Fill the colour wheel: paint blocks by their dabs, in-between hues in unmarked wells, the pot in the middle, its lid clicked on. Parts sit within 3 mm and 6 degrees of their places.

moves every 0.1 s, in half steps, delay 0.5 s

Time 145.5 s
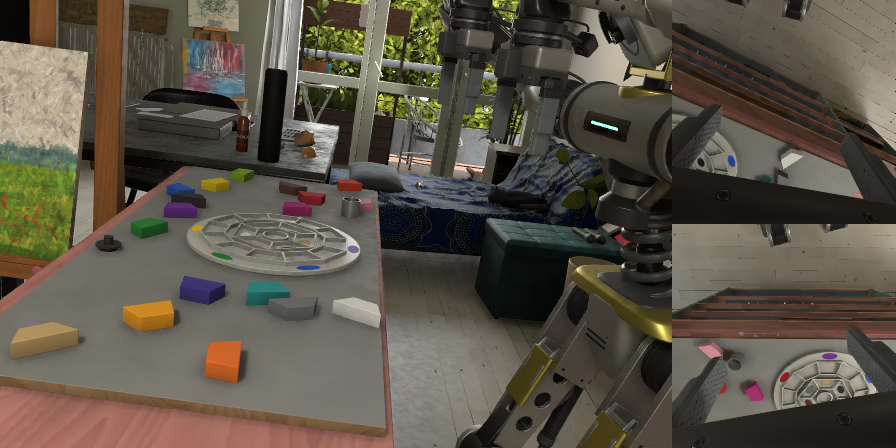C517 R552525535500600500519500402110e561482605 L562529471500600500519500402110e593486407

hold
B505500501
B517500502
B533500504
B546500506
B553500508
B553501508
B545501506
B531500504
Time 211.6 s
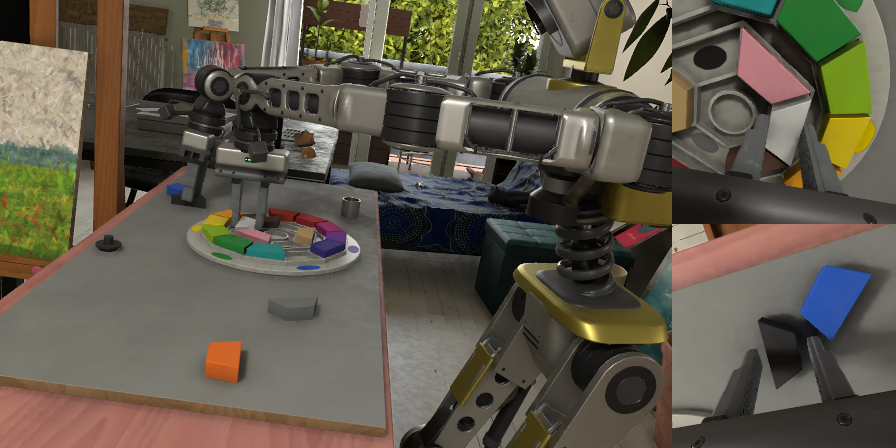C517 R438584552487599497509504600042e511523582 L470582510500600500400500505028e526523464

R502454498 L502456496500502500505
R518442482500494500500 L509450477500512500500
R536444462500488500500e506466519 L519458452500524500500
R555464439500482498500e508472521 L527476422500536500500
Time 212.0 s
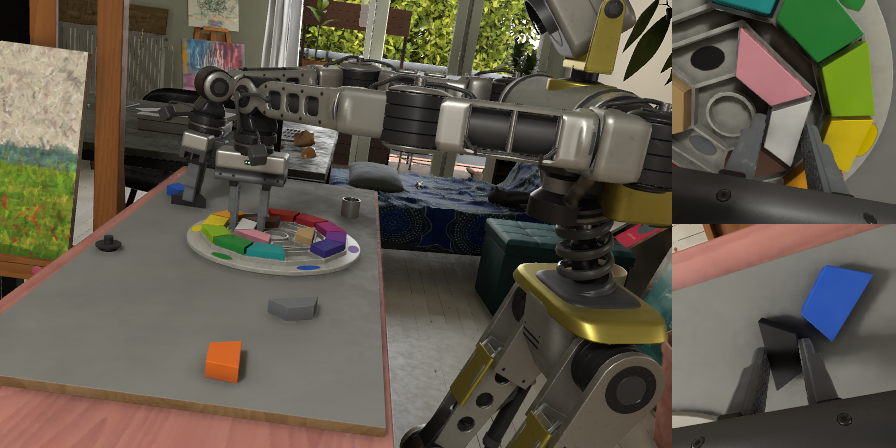C517 R438584552487599497509504600028e511523582 L470582510500600500400500505034e526523464

R568486424500478498500e508484517 L533492406500544500500
R577500413500474500500e505490507 L538500395500550500500e516490375
R581502412500474500500 L540500391500552500500e529492380
R582500410500474498500 L542500389500554498500e537496387
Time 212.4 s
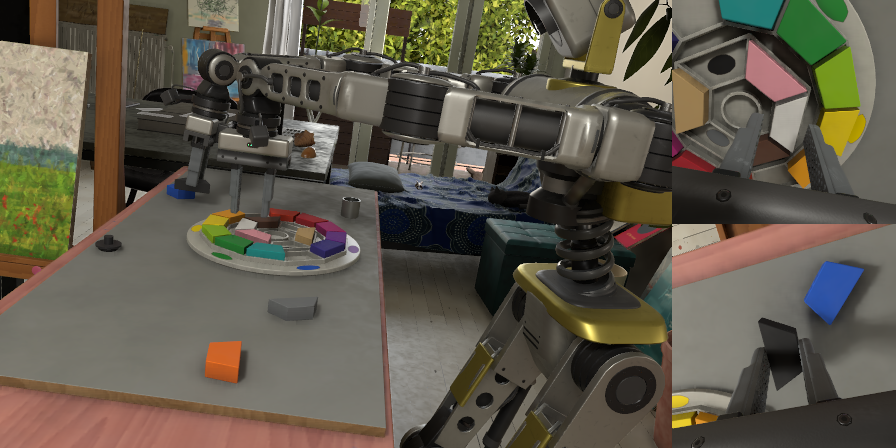C517 R441574549487599496504504600028e512518585 L472573505500600500401500514039e525518456

R582500410500472498500 L542500389500554498500
R582500410500472498500 L542502389500554498500
R582502410500474500500 L542504389500554498500
R577504415498476500500e489494461 L538508395500550500500
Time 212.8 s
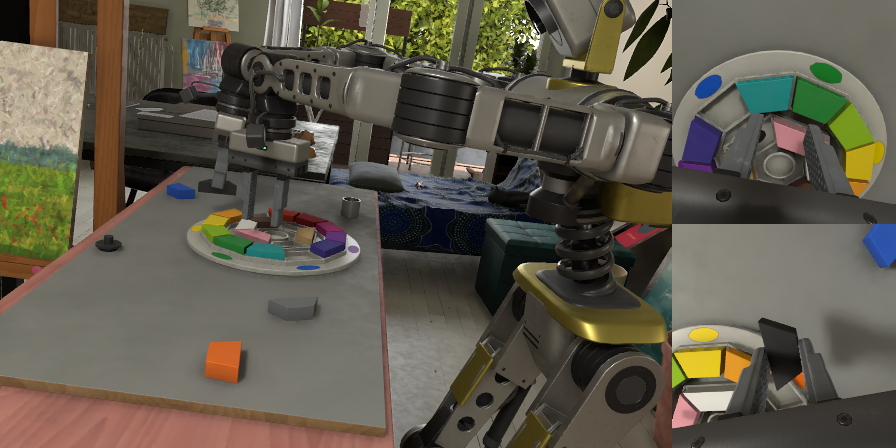C517 R457572531488599495487504599028e513515587 L479572483499600500412499547039e528516430

R570510424498476500500 L533514406500546500500
R554518442500482500500 L528522426498536500500
R538522459500488498500 L518524450498526498500
R518514480500494498500 L509516475
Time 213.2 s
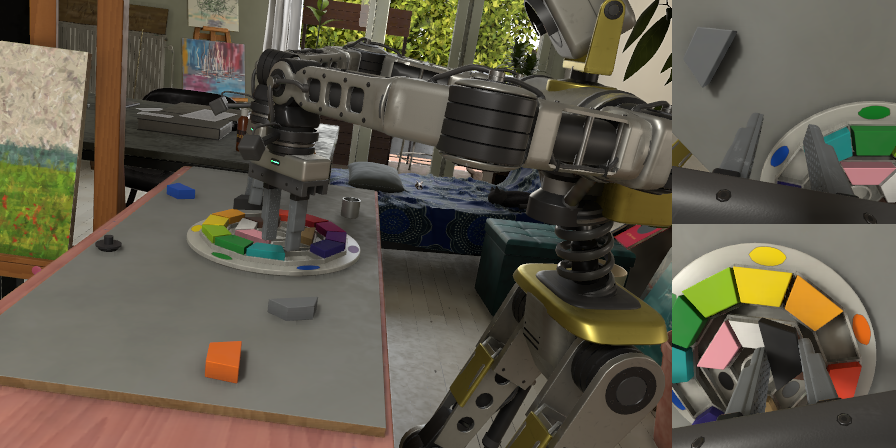C517 R475572512490599493467503594028e511514581 L488572460500600501437500578039e539517408

R505504493 L503506492500504500500
L500500500
hold
hold
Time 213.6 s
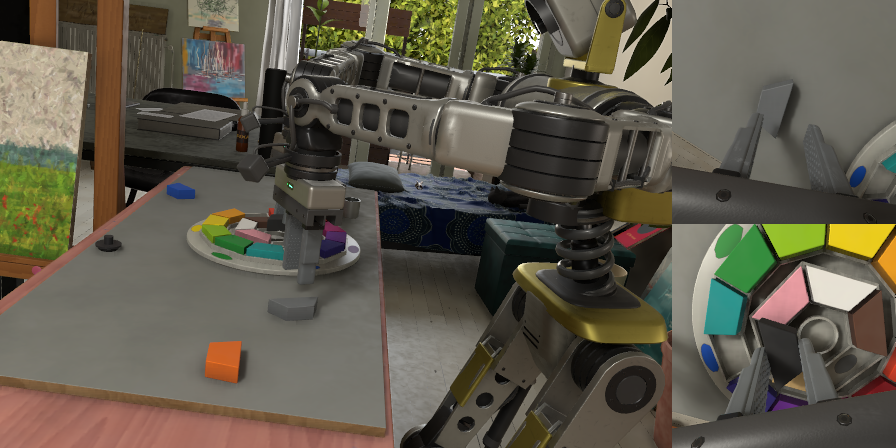C517 R487575499491599491455504589028e509515574 L495576443500600500460500592039e550519396

hold
R500512500498500500500 L500518500
R500522500 L498536498
R500524500 L498538498e498512502
R500518500 L500528500e498504502
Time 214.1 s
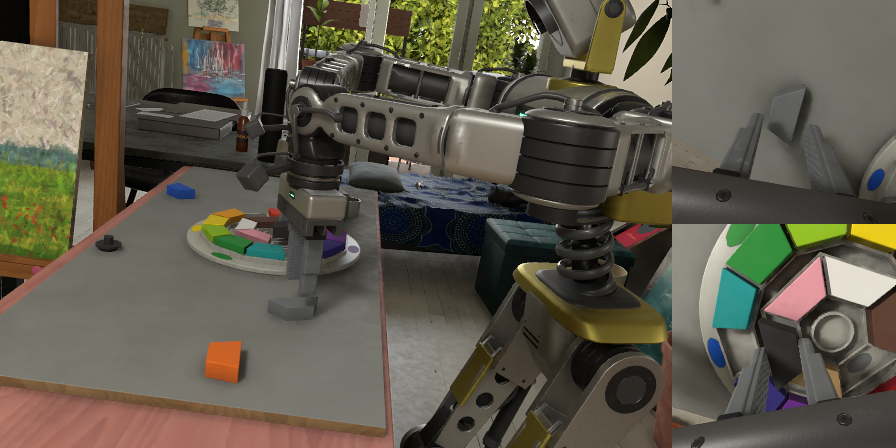C517 R487576498491599491454504589028e509515573 L495577442500600500462500593039e550520396

R500514500 L502516500
R500512500500498500506 L500508500500500500487
hold
L500502500
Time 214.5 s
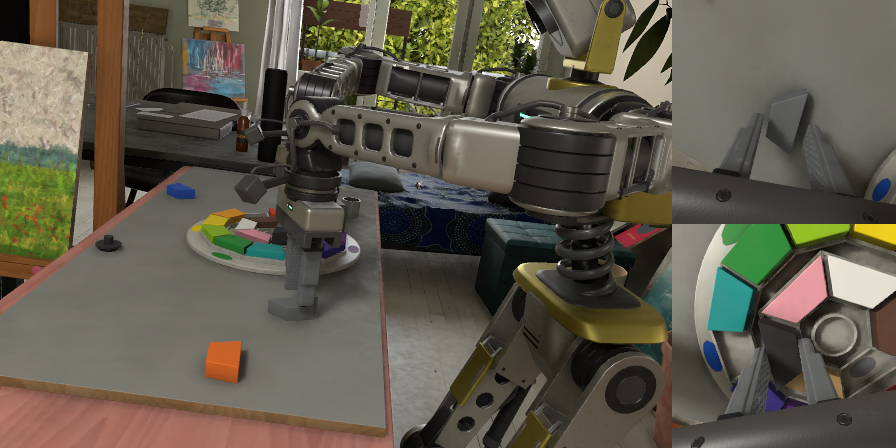C517 R487580498491599490454505589028e509517573 L494583442500600500462500592039e550522396

hold
R498496500 L500498500
R500476500 L500478500
R496456504500502500514 L500456504
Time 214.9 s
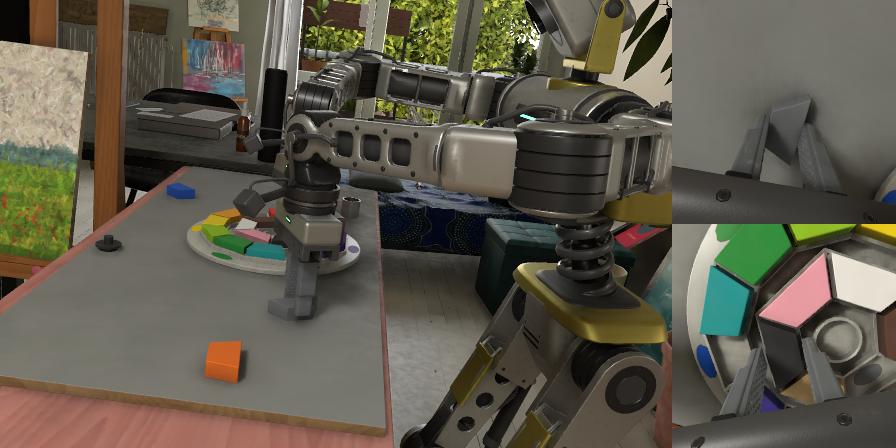C517 R487582498491599490453505588034e509519573 L495585442500600500462500592028e550522396

R484452520502512502500 L499440522500508500500
R466462540502522502500e506474521 L495440547500516500500
R445480563502532502500e510482537 L492462573500526500500
R431492580502542502500e511494541 L492486591500532500500
R424500589502548502500e511498539 L494498603500536500500
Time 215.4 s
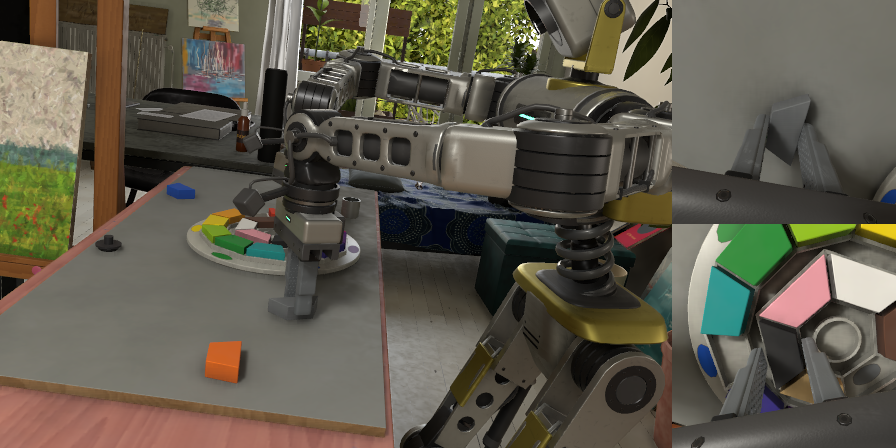C517 R487579498491599490453505588037e509517574 L494582442500600500462500592028e550521396

R420500594500550504500 L492500608500538500500
R420500594501550506500 L492500608500540500500
R420502594501548506500 L492502608500540500500e457498579
R418500594501548506500 L492500608500538500500e461494585
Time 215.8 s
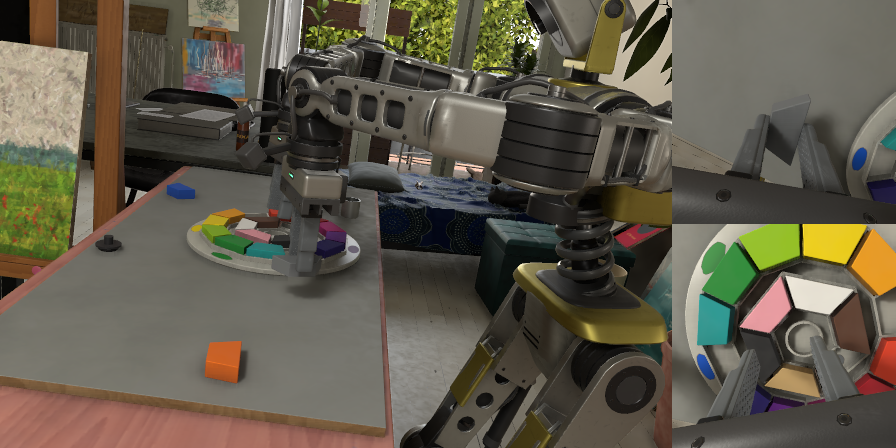C517 R479572508488599493470503595048e511513580 L494572454500600500475500597028e543517404

R418500594501550506500 L492500608500538500500e466496590
R420500594499550508500 L490500608502538500500e471500596
R420502594499548510500 L490502606502538500500
R424504589499546510500 L494506601500536502500
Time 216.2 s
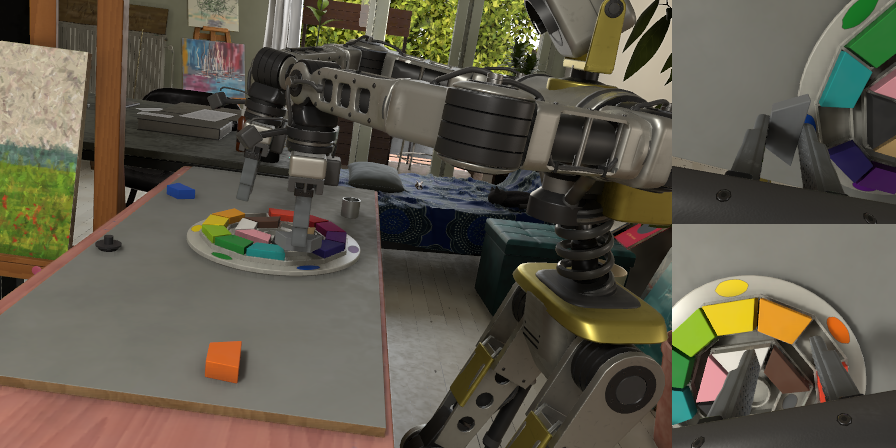C517 R462572528484599499507502600048e513514587 L492572476500600500504500600028e532517420

R432508578499542508500 L494512591500534502500
R447516560499532508500 L494518571502526500500
R462522541499522506500 L496520549502518500500
R480514520500510504500 L497514527
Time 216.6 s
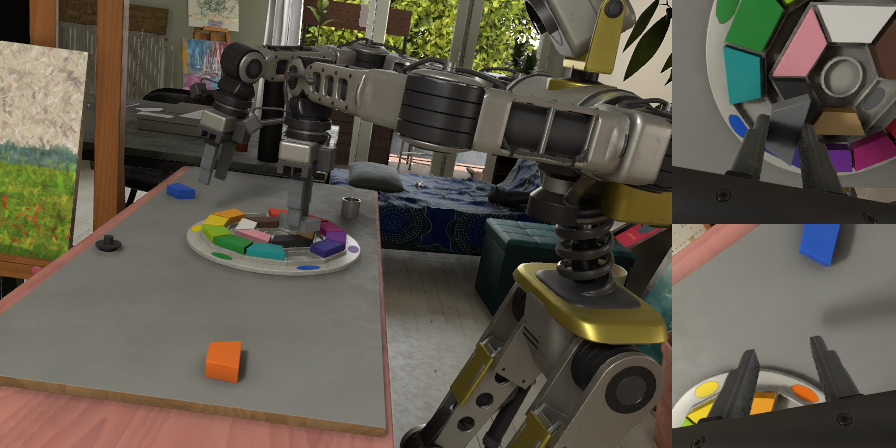C517 R444572548480598505542504591048e513515588 L490572500501600500532500595028e526517440

L499506508500502502500
hold
R500500498
R500504500 L500500500
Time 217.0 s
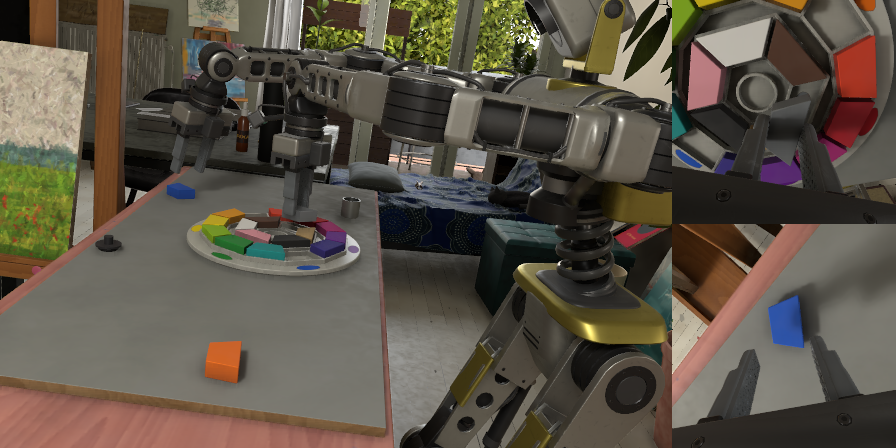C517 R431575564477597510565508576048e511519583 L489575517501600500552499586028e525520456

R500518498 L500510500
R500534498 L502522500
R498536498 L500524500
R500530500 L500520500
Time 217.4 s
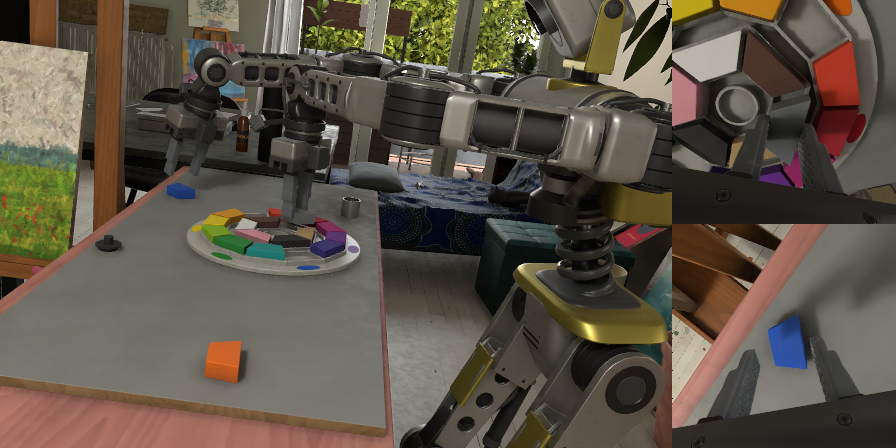C517 R429576565476597510567508574048e511520582 L488577519500600500554500584028e525520457

R500516500e498500498 L500514500
R500508500500500500483 L500510500500500500506
hold
L500502500
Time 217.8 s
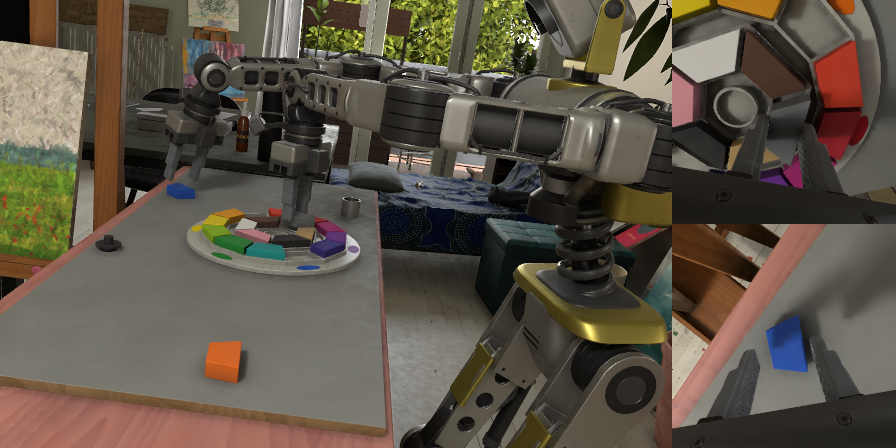C517 R429581565476597510567508574048e511522582 L489579519500600500554500584028e525522457

hold
R500498500 L500496500
R500478500 L500476500
R504456496500502500500 L500456496500498500514e500470498
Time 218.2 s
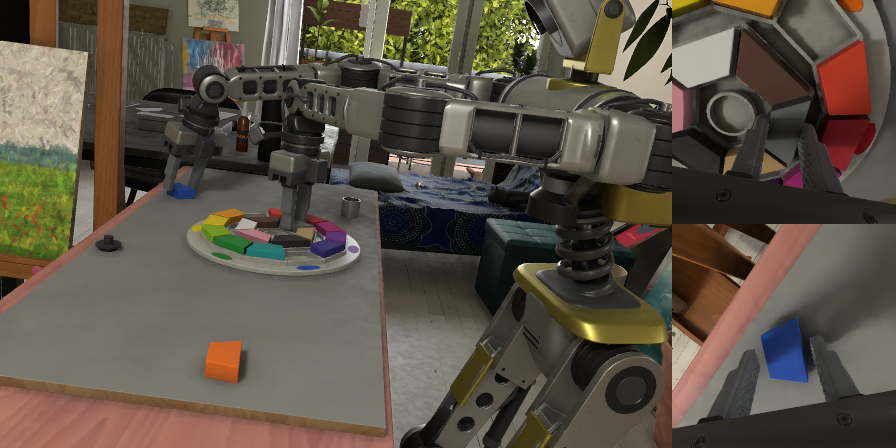C517 R429584565476597510567508574035e510523581 L488582519500600500554500584034e525524457

R516442482498512498500 L499450474498486500500e498464482
R530446464496526496500 L496460446494472501500
R544468445494540497500 L492478416492454501500
R556488429491548495500 L488492397492442501500
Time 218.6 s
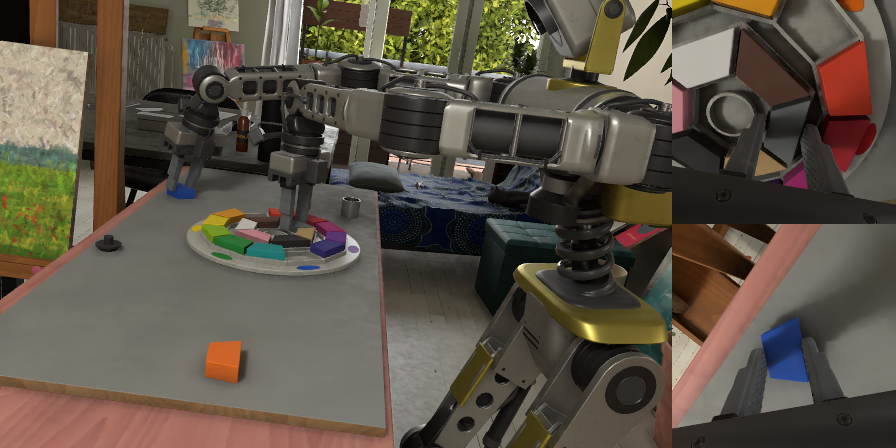C517 R429582565476597510567508574034e511522581 L488581519500600500554500584034e525523457

R565500420493554493500 L489500383490436501500e509490420
R567500416493558495500 L488500377488432503500e515486420
R569500414495560494500 L488498377489430505500e521490419
R569498416495562494500 L488500377489432507500e522492427
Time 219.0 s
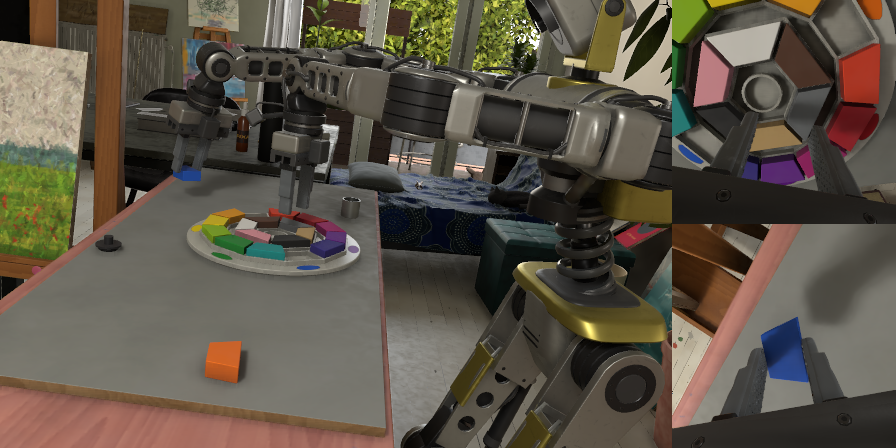C517 R435572558480597511579509561034e511516583 L488572509500600497536503593048e525517449

R569500414497562494500e494492462 L488502377489432507500e526494431
R569500416497560494500e493492459 L486500377489432509500e527492437
R569500416500560496500e493496455 L486498377487432512500
R569500416502560496500e494500450 L488500377487432512500
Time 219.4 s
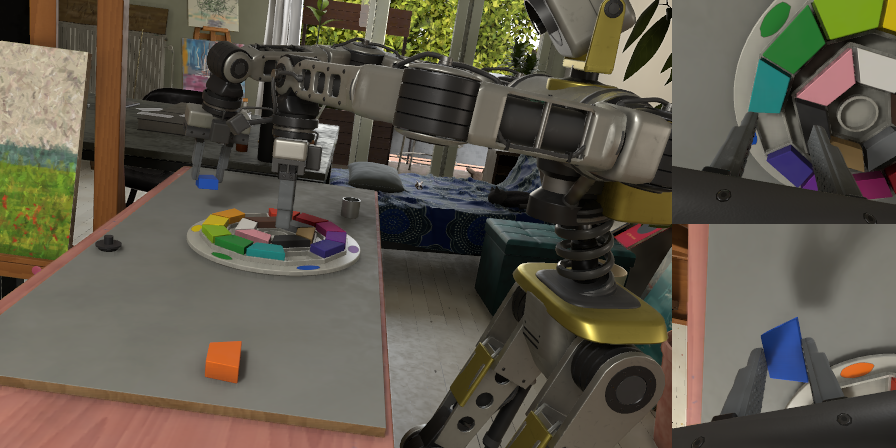C517 R449572541489598513597508524034e511514580 L485572483500599490487510599048e528515431

R569500416504560496500e496500444 L488500377487432514500
R569502416506560495500e497502436 L488500377487434514500
R569500416506560497500e498502434 L488500377488434516500
R567500416506560497500e502502433 L488502379488434517500
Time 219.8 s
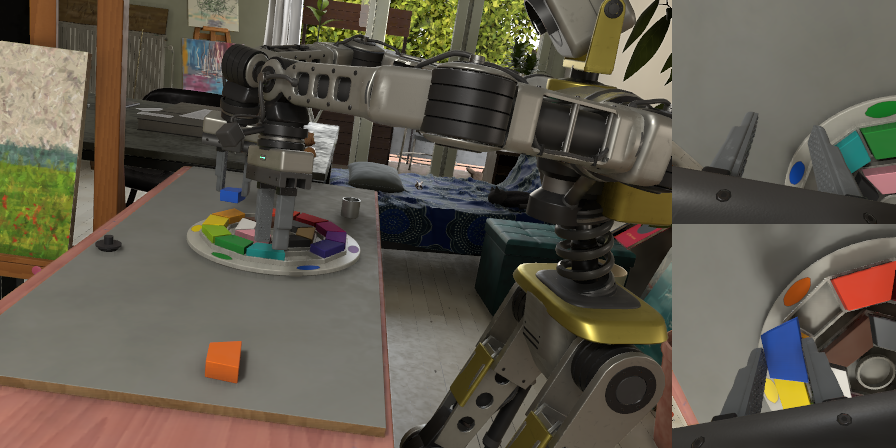C517 R464572522498599515598505480034e509513571 L482572457501598482440515579048e534513417

R563504420508556497500e507504435 L489506385488438517500
R558508429510550497500 L490510394488446517500
R544516445508540499500 L491518419492458515500
R532520462504528500500 L494522444493470511500
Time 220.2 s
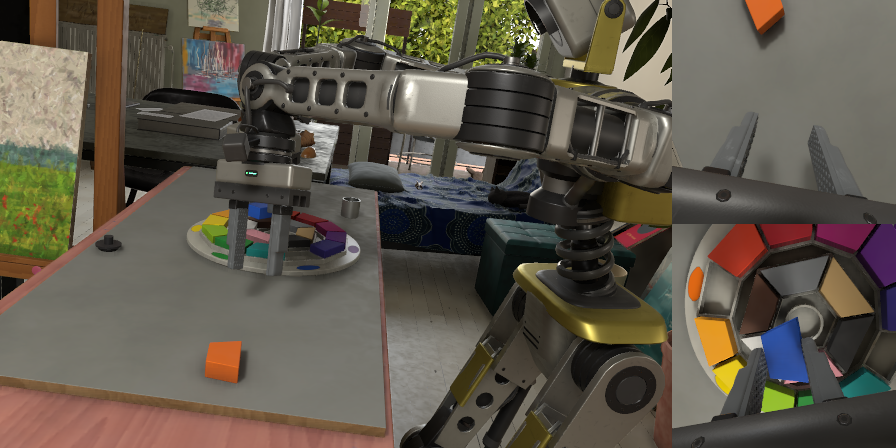C517 R479572504508598517580504440034e509513558 L480572430502596474409513539048e540513407

R516514480502516500500 L497514470496484504500
hold
hold
hold
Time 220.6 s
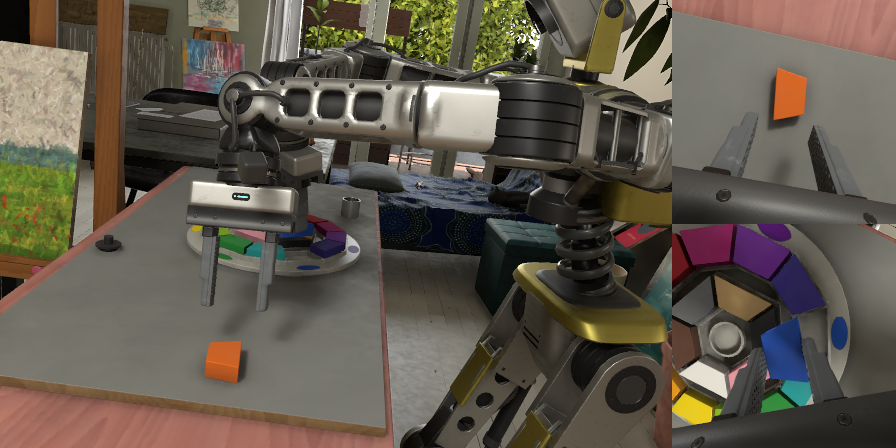C517 R491574489516597519554508416034e510515545 L478574408502595468400502499048e544515402

hold
hold
R500500500 L498500502
hold
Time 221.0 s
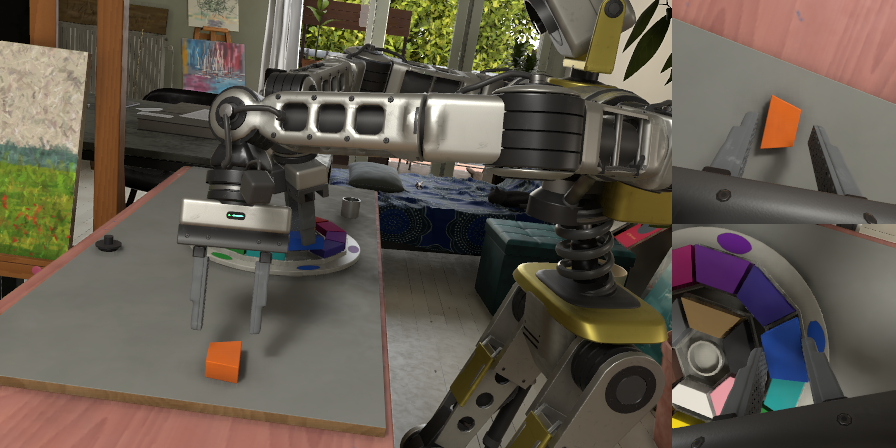C517 R493576487517597519547509412034e511516543 L478576404503594466400500492048e544516402

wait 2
R500512502 L502518500
R500524502 L502536500
R500526502 L500538500
R500518500 L500528500
R500514500 L500516500
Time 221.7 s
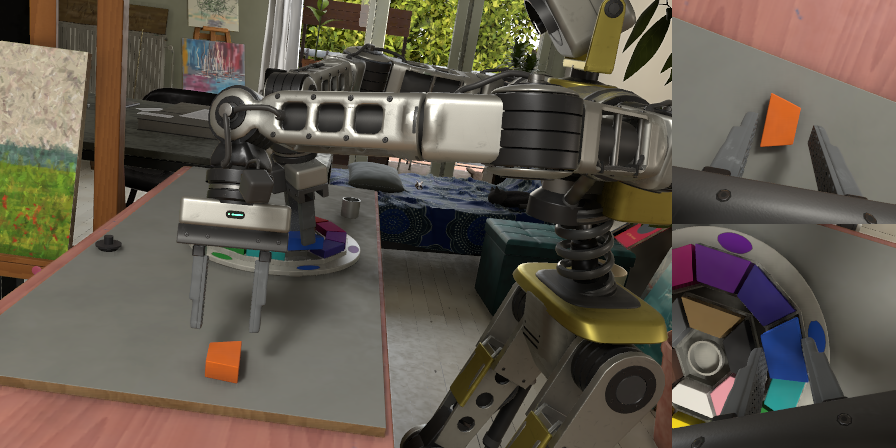C517 R493576487517597519548509412034e511516543 L477576405503594466400500492048e544516402

R500510500500500500506 L500510500500500500483
R500506500
L500500500
hold
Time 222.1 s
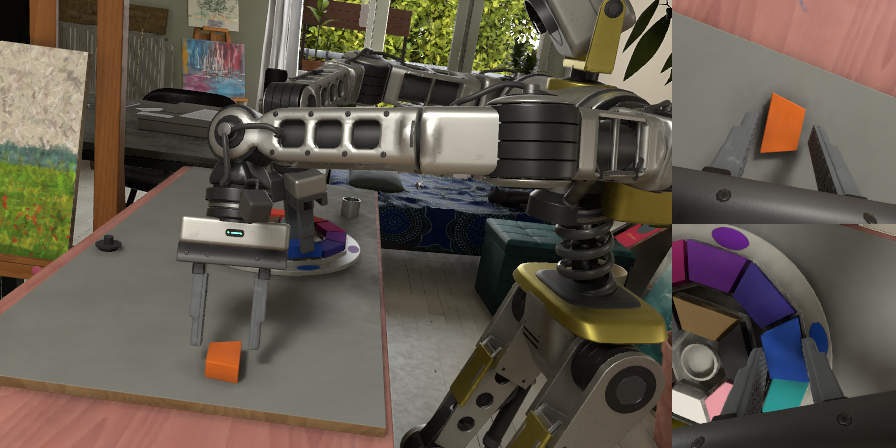C517 R493580487517597519548509412034e510519543 L477582405503594466400500492048e544519402

R500496500 L500496500
R500476500 L500476500
R500456500 L500454500
R500454500 L500442500
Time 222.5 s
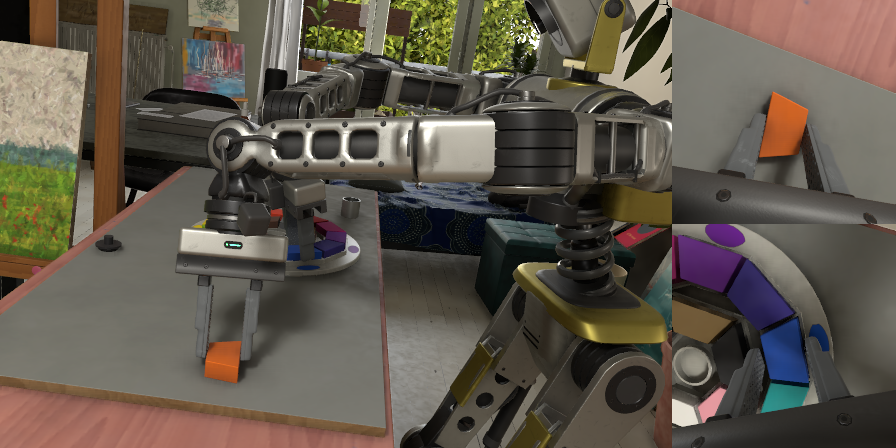C517 R493582487517597519548509412040e510520543 L477584405503594466400500492033e544520402

R500464500e502476498 L500446500
R500480500 L500466500
hold
hold
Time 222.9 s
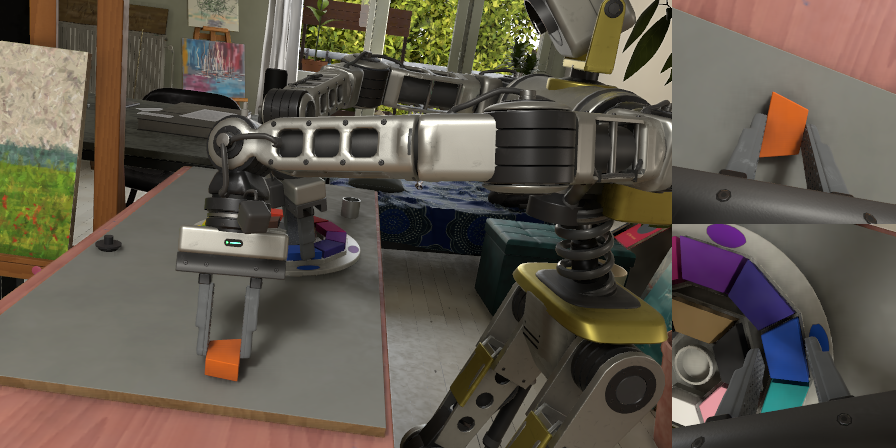C517 R493578487517597519548508412040e510517543 L477581405503594466400500492033e544518402

R500500500
hold
hold
hold
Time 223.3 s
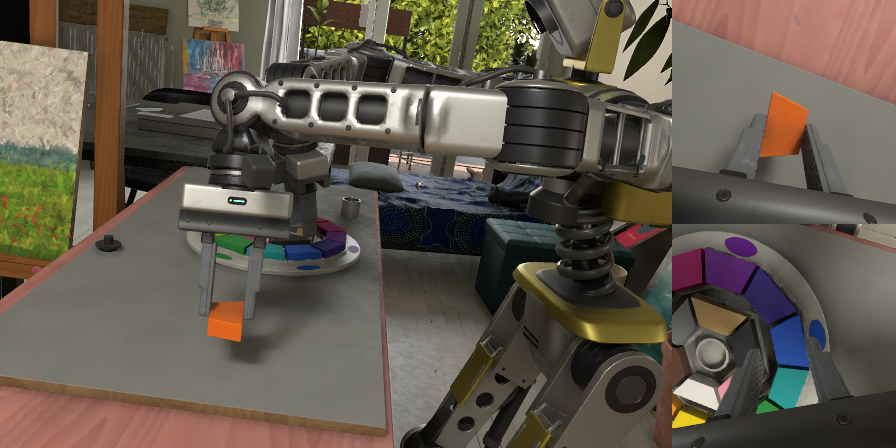C517 R493572487517597519547509412040e511514543 L478572405503594466400500492033e545515402

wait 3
B500500497
B500500489
L500500500 B500500477
B500500464
R500500502 L498500502 B500500453
B500500443
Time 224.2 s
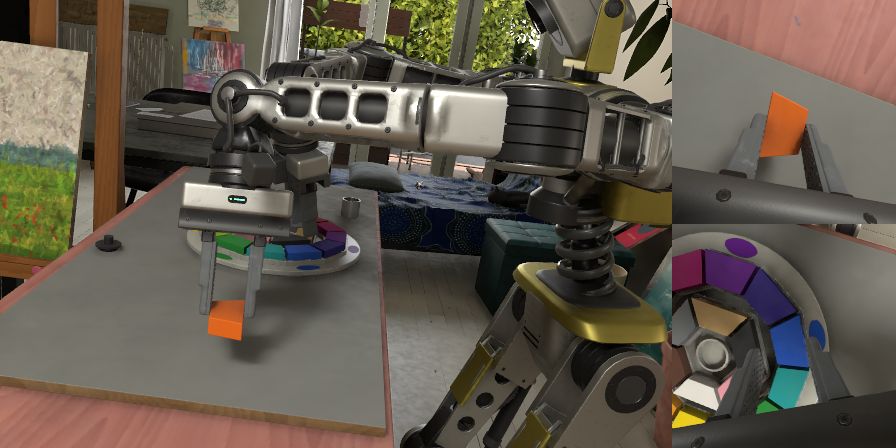C517 R493572487517597519547509412040e511514544 L477572405503594466400500492033e544515402

R500500502 B500500435
L500498502 B500500429
R500500502 B500500425
B500500422
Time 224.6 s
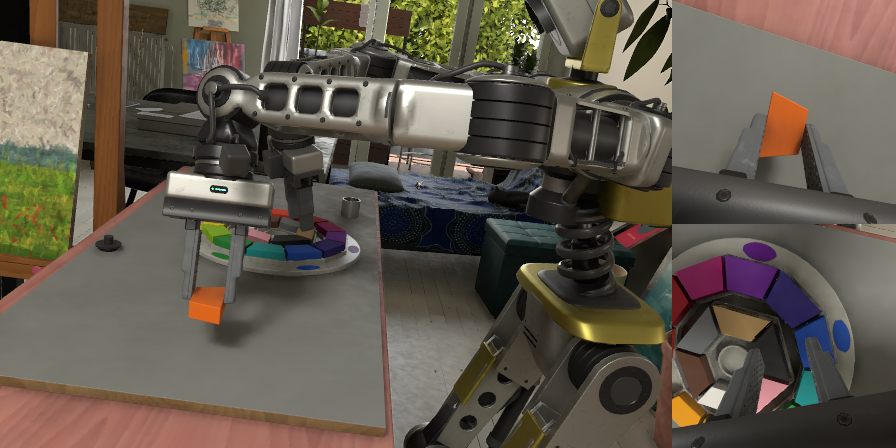C517 R492572498519597517539509408040e515514553 L468572418500594466400500502033e534515408

L500500500 B500500421
B500500423
L500500500 B500500427
B500500433
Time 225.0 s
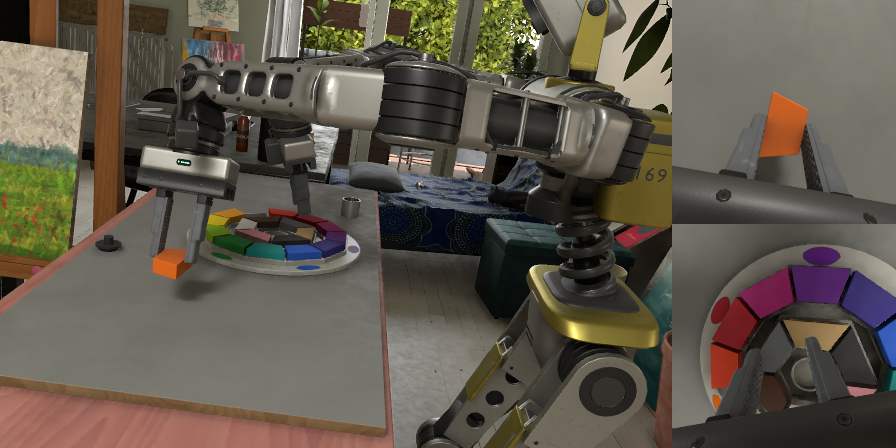C517 R492572522522597513519508402040e525514570 L452572448493594467403500522033e515515425

B500500440
L500500498500500502500 B500500449
B500500459
B500500471
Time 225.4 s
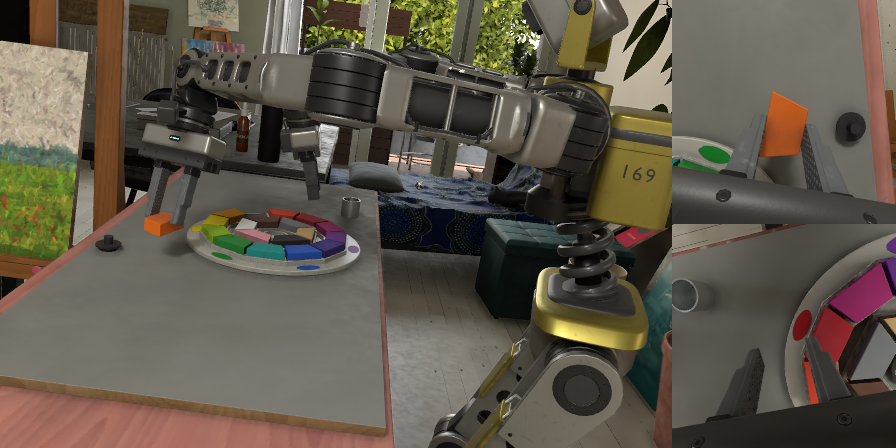C517 R498572547525597507496508400040e542514586 L442572484485594470410500544033e498515447

R498500498 L500500498 B500500483
R498500496 L500500496
hold
hold
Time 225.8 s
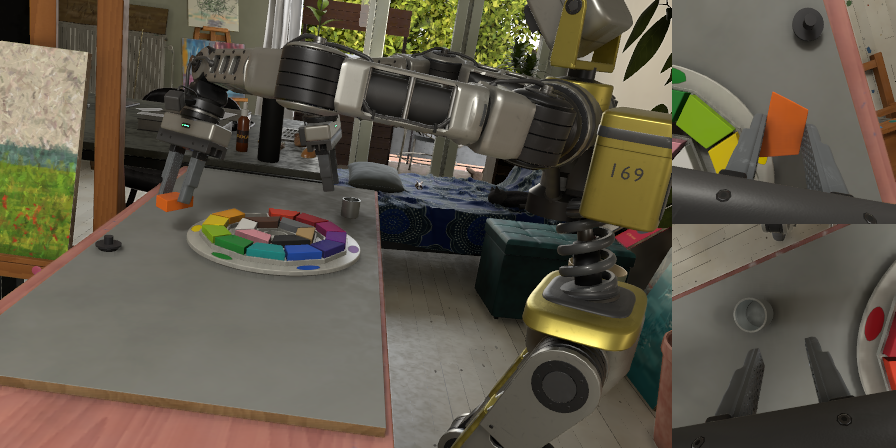C517 R505572563525597503480508402040e554514595 L440572510480594472418500558033e490515464

hold
hold
R513500511500500502511 L506498503506484501500
R529498523500500504500 L515498508512464503500
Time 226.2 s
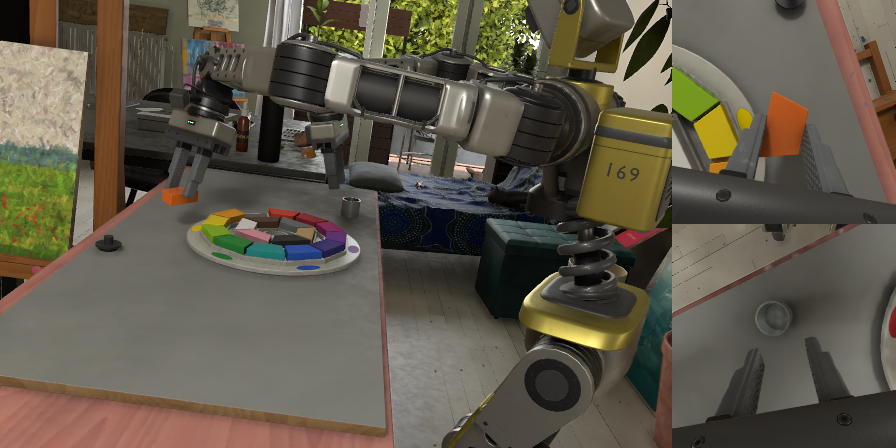C517 R506572565526597503478508403040e557514596 L440572514479594473420500560033e488515467

R545498537499500506500 L524498513518446502500
R554498546499500506500 L528500517522432501500
R560500551499500506500 L532500516522422501500
R564500553499500506500e566490569 L534500516522418499500e501500488
R566500553499500508500e572488564 L534500518520418498500
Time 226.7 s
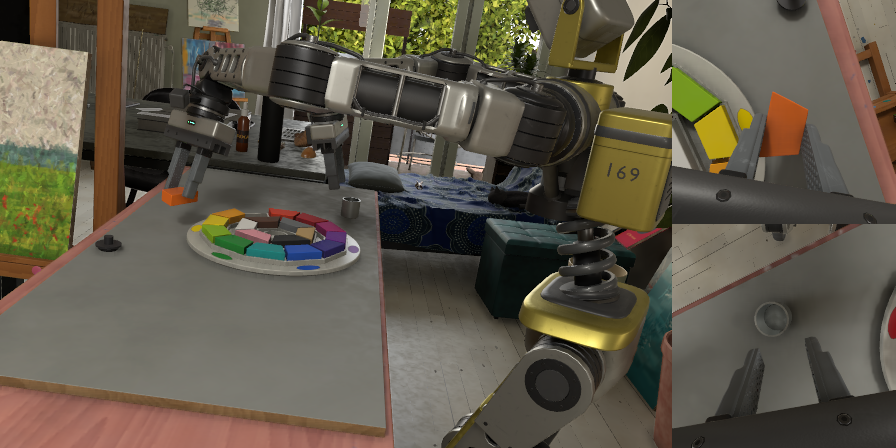C517 R508572567525597503478509403051e559514600 L441572514481595474415497553033e488515467

R566500553499500508500 L532498518518416496500
R564500553499500506500 L532500518513416492500
R562500553499500506500 L532500518511416491500
R564500553501500506500 L532500518509414489500
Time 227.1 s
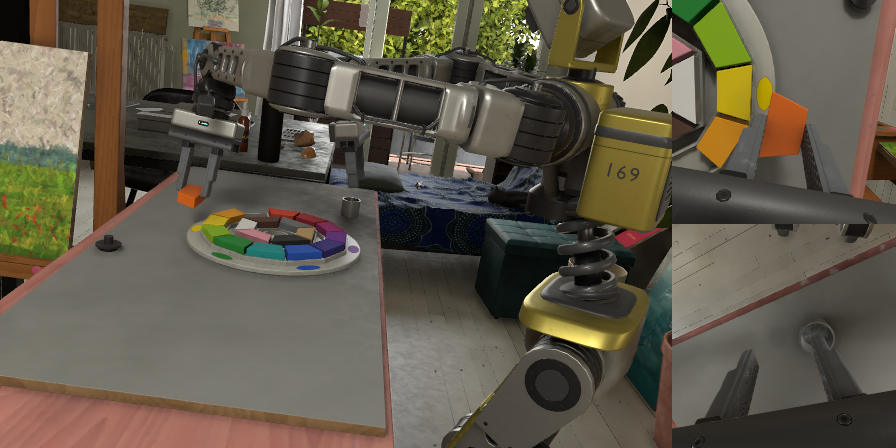C517 R520572576520598502477506403051e572512616 L447572518491598482400491504033e488516465

R565500555501500508500 L534500518509414487500e499502492
R564500553499500508500 L534500518504416485500e499500494
R564500553499500506500 L532498518502416484500e499502494
R564500553499500506500 L532500518500416480500e501504492
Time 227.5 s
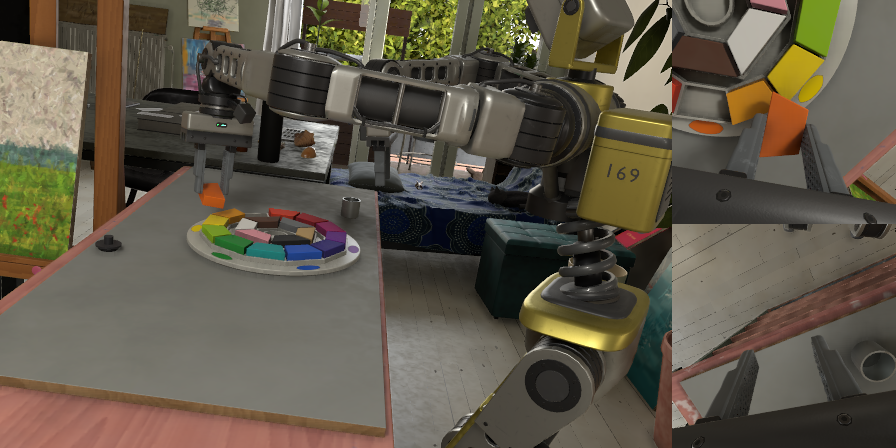C517 R534572588514599501477504403051e589512628 L454572522503600492416498445033e488518463

R564500553501500506500 L532500518497418478500
R560500549501500506500 L532502518496422478500
R554498546499500506500e584508498 L528508517494430479500
R542500535498500504500e570504496 L521516512494446483500
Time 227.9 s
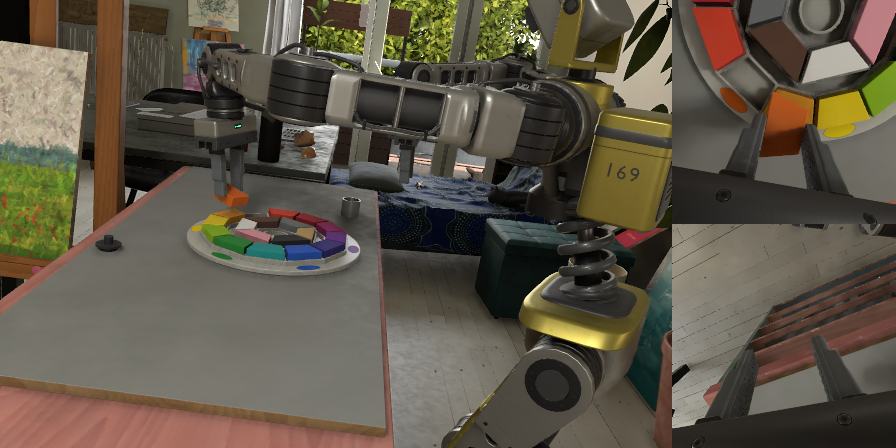C517 R548572599507600501477502403051e609513635 L461572526515599502465507407033e488519462

R531500525500500504500 L515522508494462487500
R516500512 L508516503497480492500
hold
hold
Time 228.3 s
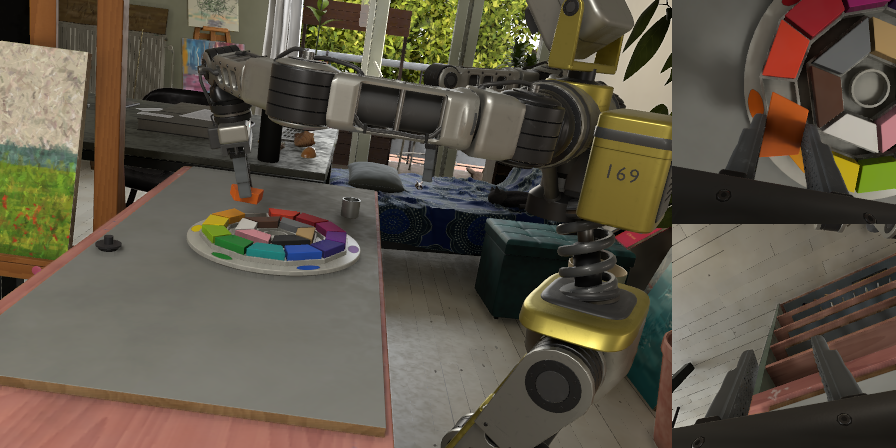C517 R561572611502600500477501403051e629516636 L468573530526596512523506403033e489520460

hold
hold
hold
L500500498
